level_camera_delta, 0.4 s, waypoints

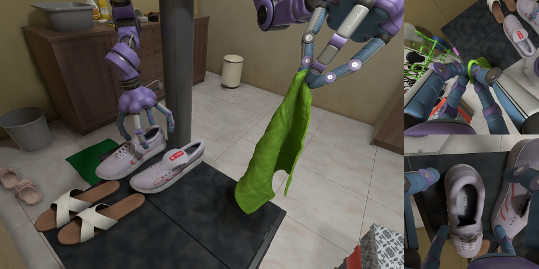R -179 483 644, 22 97 -9, 6 -10 -99, 145, tips 0 -83 179, 82 0 179, 0 82 179, -82 0 179. L 210 138 387, -54 79 -30, -77 -31 56, 0, tips 0 6 180, 14 -6 179, 2 -13 181, -11 -2 182. Camera 572, 3 60 80, 100 -5 0

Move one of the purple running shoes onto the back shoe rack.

R500546500498500500501t500500500i500500500m500500500r500500500 L500500500t500471481i463506473m498541469r541502467
